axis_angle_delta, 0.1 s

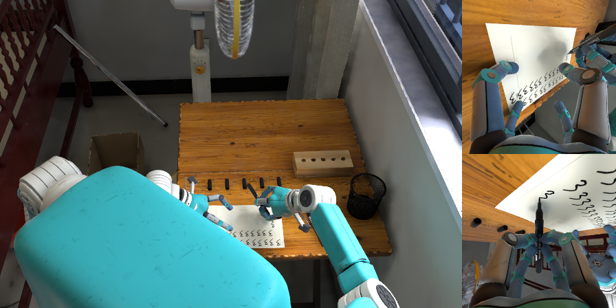R 478 87 715, 1 72 -69, -70 50 51, 11, tips 0 -12 122, 13 0 122, 0 12 122, -12 0 122. L 365 146 700, 45 -56 -70, 86 6 51, 80, tips 0 47 123, 47 0 123, 0 -47 123, -47 0 123. Base. Camera -204 -347 1773, 53 43 -73, 62 -78 0

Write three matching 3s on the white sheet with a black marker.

right position: 0.4 0.0 -0.1; rotation: 0.58 0.73 -0.37 0.1; gripper: 0.0; thumb: 0.0 2.1 -1.4; index: -3.0 -0.1 -2.2; middle: 0.1 -3.1 -2.5; ring: 2.9 -0.1 -2.1
left position: -0.1 0.0 -0.5; rotation: 0.24 0.94 -0.25 0.3; gripper: 9.3; thumb: 0.0 0.0 0.0; index: 0.9 0.0 0.0; middle: 0.0 -1.2 -0.1; ring: 0.0 0.0 0.0
base: 0.0 0.0 0.0
